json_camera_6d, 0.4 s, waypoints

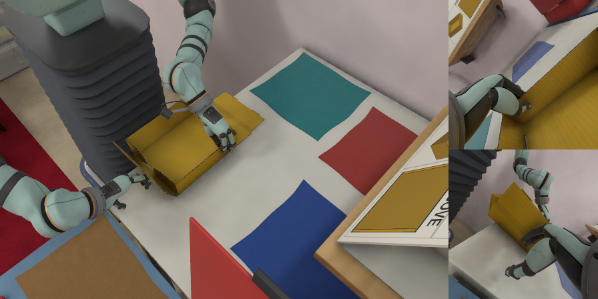R -214 106 838, 23 37 90, 68 -72 13, 56, tips 13 5 105, 18 74 106, 3 74 105. L -4 -4 910, 17 69 70, -74 -37 55, 0, tips 12 -36 103, 18 -44 105, 4 -46 105. Base. Camera 780, -1 -58 -81
{"right": {"position": [-0.214, 0.106, 0.838], "rotation": [-0.696, -0.584, 0.417, 0.681, -0.721, 0.127], "gripper": 0.056, "thumb": [0.013, 0.005, 0.105], "index": [0.018, 0.074, 0.106], "middle": [0.003, 0.074, 0.105]}, "left": {"position": [-0.004, -0.004, 0.910], "rotation": [-0.645, 0.618, -0.449, -0.744, -0.374, 0.553], "gripper": 0.000, "thumb": [0.012, -0.036, 0.103], "index": [0.018, -0.044, 0.105], "middle": [0.004, -0.046, 0.105]}, "base": [0.000, 0.000, 0.000]}

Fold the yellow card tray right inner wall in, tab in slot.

{"right": {"position": [-0.196, 0.082, 0.837], "rotation": [-0.692, -0.589, 0.417, 0.666, -0.743, 0.057], "gripper": 0.039, "thumb": [0.014, 0.020, 0.104], "index": [0.018, 0.064, 0.106], "middle": [0.003, 0.068, 0.104]}, "left": {"position": [-0.004, -0.001, 0.914], "rotation": [-0.645, 0.619, -0.448, -0.745, -0.378, 0.550], "gripper": 0.000, "thumb": [0.018, -0.070, 0.081], "index": [0.015, -0.018, 0.088], "middle": [0.004, -0.032, 0.097]}, "base": [0.000, 0.000, 0.000]}
